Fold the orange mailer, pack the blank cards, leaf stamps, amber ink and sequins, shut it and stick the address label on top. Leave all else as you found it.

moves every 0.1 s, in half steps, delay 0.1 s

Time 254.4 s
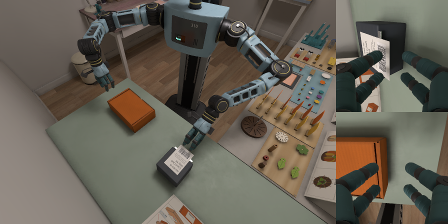C554 R419653408510599490430514570036t519474631i519526631m481526631r481474631e414606490 L526665326448564444543577547026t518521631i519479631m481479631r481521631e623616390

L475510470
L476508474
L483502484
hold
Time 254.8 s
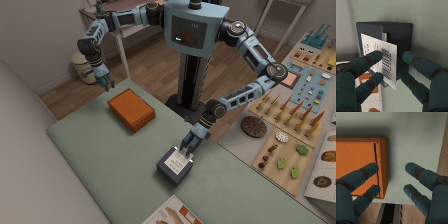C554 R418653408510599490430514570036t519474631i519526631m481526631r481474631e414606490 L522667321447564445544576547026t518521631i519479631m481479631r481521631e618617388

L500498500
hold
hold
Lt500496501i500506500m500506500r500494500
hold
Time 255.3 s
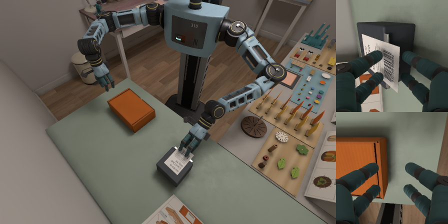C554 R419653408510599490430514570036t519474631i519526631m481526631r481474631e414606490 L521667320447564444544577547026t518521631i519479631m481479631r481521631e617618387

Lt500496501i500506500m500506500r500494500
Lt500494500i500506500m500506500r500494500
Lt500494500i500506500m500506500r500494500
Lt500493500i500506500m500506500r500494500
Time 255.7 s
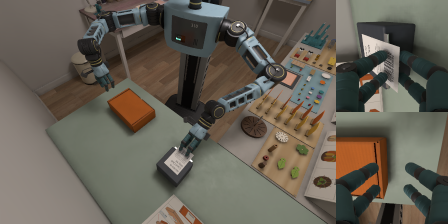C554 R419653408510599490430514570036t519474631i519526631m481526631r481474631e414606490 L521667320447564444544577547013t518515632i519487631m481486631r481514631e617618387

Lt500494500i500506500m500506500r500494500
Lt500494500i500506500m500506500r500494500
Lt500495499i500502499m500502499r500496499
Lt500496498i500507497m500507497r500494497
